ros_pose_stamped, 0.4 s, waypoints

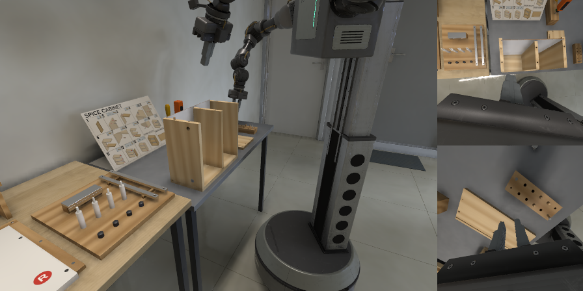R 369 -421 895, 16 7 -99, -94 -29 -17, 20. L 517 216 1229, 31 -30 -90, -71 -71 0, 0. Base. Camera 484 992 1279, 0 -92 -40, -100 1 -3
right_pose: {position: {x: 0.3687, y: -0.4214, z: 0.8945}, orientation: {x: -0.803, y: 0.590, z: -0.042, w: 0.075}}
right_gripper: {position: 0.0202}
left_pose: {position: {x: 0.5169, y: 0.2157, z: 1.2289}, orientation: {x: 0.901, y: -0.375, z: 0.204, w: 0.083}}
left_gripper: {position: 0.0000}
base: {forward: 0.0000, left: 0.0000, turn_left: 0.000}

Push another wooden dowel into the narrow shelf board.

right_pose: {position: {x: 0.3112, y: -0.4365, z: 0.8114}, orientation: {x: -0.798, y: 0.603, z: -0.002, w: 0.000}}
left_pose: {position: {x: 0.5160, y: 0.2173, z: 1.2286}, orientation: {x: 0.900, y: -0.376, z: 0.203, w: 0.084}}
left_gripper: {position: 0.0002}
